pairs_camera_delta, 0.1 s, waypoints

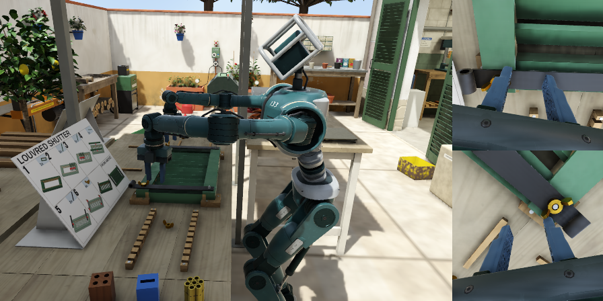R -275 -58 1596, -3 94 33, -61 25 -75, 41. L -253 101 1154, -3 94 33, 98 10 -19, 41. Base. Camera 569, 3 -94 -34

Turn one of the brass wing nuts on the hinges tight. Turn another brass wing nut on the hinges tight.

R: position x=+16 y=+2 z=-4 rotation rx=+0.4 ry=-0.8 rz=-0.2 grip=-1 | L: position x=+3 y=+5 z=-15 rotation rx=+0.1 ry=-0.2 rz=-0.7 grip=-1 | base forward=+0 left=+0 turn_left=+0.0
